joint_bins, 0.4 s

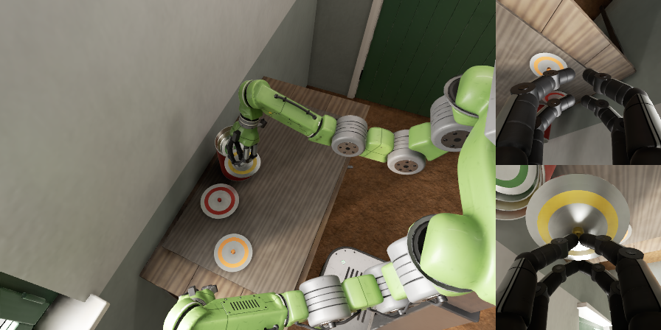R joints -11 24 64 31 71 -136 -92, 625 -8 261, 11 35 -93, -95 32 1, 0, tips 18 -7 146, 18 9 147, -18 5 145, -18 -5 145. L joints 38 7 83 28 142 151 -48, 521 421 244, 25 -28 -93, 75 67 0, 8, tips 18 12 146, 18 -12 147, -18 -11 146, -18 11 146. Torso joints 768. Base. Camera 281 491 1167, 29 -46 -84, -90 -44 -6

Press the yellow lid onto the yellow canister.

154 187 69 109 120 145 87 0 128 135 123 128 118 121 128 119 121 128 137 121 128 128 128 128 128 128 128 17 128 128 128 128 128 128 128 128 128 128 128 128 128 128 128 128
